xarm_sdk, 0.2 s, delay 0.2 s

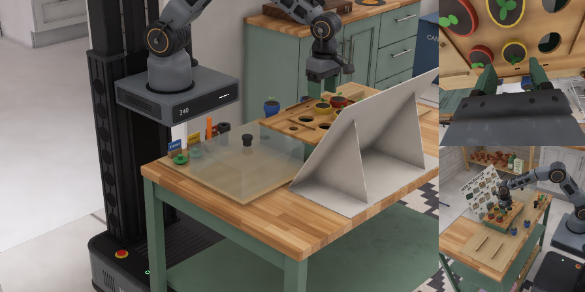R 551 137 137, 0 0 -100, 0 -100 0, 60. Camera 1665 -1309 833, -66 62 -43, 69 73 -1
arm.set_servo_cartesian([550.9, 137.2, 136.7, -179.8, -0.1, 0.1])
arm.set_gripper_position(546)

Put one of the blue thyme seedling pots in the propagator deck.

arm.set_servo_cartesian([489.0, 180.9, 122.2, -180.0, 0.2, 0.1])
arm.set_gripper_position(600)
